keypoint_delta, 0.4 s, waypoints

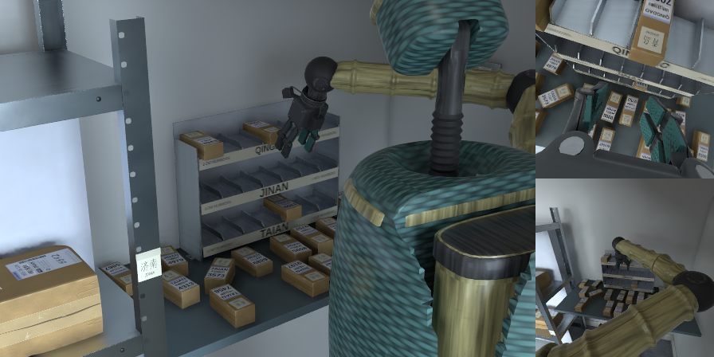R 64 593 1817, -28 88 38, 81 0 59, 64. Base. Camera 910, 0 35 94, 100 1 0

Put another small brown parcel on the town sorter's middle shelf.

R535605381500500498499501500 B500500500
